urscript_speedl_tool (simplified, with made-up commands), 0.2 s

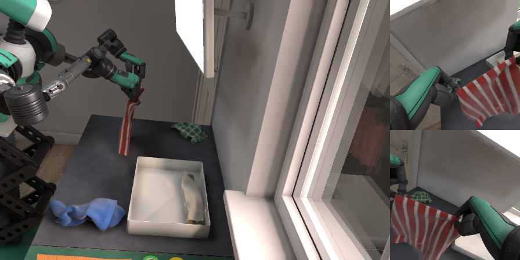R -161 551 1334, 21 94 26, 97 -23 5, 0, tips 6 48 120, 18 47 123, 6 45 63, -10 43 56, -22 42 51. L -167 555 1499, 21 95 -23, -98 21 -4, 0, tips 7 -43 121, 18 -46 122, 7 -45 63, -10 -43 56, -22 -42 51. Base. Camera 808, 6 44 90, 99 -13 0

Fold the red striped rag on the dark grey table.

right: speedl(in_tool([-0.004, -0.006, 0.053, 0.00, 0.00, 0.00]), a=5)
right: rq_move(255)
right: set_thumb([0.000, 0.000, 0.000])
right: set_index([0.000, 0.000, 0.000])
right: set_middle([0.000, 0.000, 0.000])
right: set_ring([0.000, 0.000, 0.000])
right: set_little([0.000, 0.000, 0.000])
left: speedl(in_tool([-0.021, 0.005, 0.048, 0.00, 0.00, 0.00]), a=5)
left: rq_move(255)
left: set_thumb([0.000, 0.000, 0.000])
left: set_index([0.000, 0.000, 0.000])
left: set_middle([0.000, 0.000, 0.000])
left: set_ring([0.000, 0.000, 0.000])
left: set_little([0.000, 0.000, 0.000])
set_base([0.000, 0.000, 0.00])
